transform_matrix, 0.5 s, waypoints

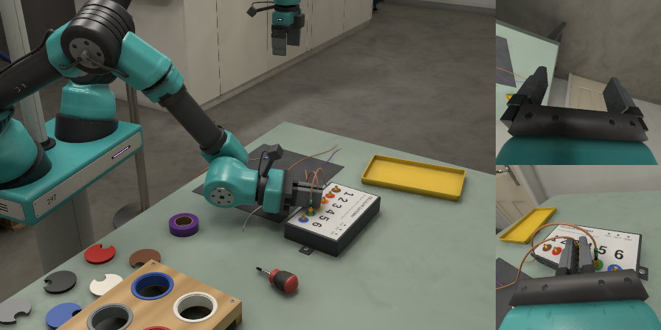R 818 -89 63, 94 32 -11, 33 -95 -1, 7. L 535 441 201, 0 0 -100, 0 100 0, 94. Camera 1147 -1067 684, -39 79 -47, 90 43 -2
right matrix: 0.110 0.326 0.939 0.818 0.033 -0.945 0.325 -0.089 0.993 -0.005 -0.114 0.063; gripper: 0.007
left matrix: -1.000 0.000 0.000 0.535 0.000 1.000 -0.001 0.441 0.000 -0.001 -1.000 0.201; gripper: 0.094

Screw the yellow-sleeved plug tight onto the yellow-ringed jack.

right matrix: 0.110 -0.232 0.966 0.817 -0.030 -0.973 -0.230 -0.088 0.993 -0.004 -0.114 0.062; gripper: 0.000
left matrix: -1.000 0.001 0.000 0.534 0.001 1.000 0.000 0.441 0.000 0.000 -1.000 0.201
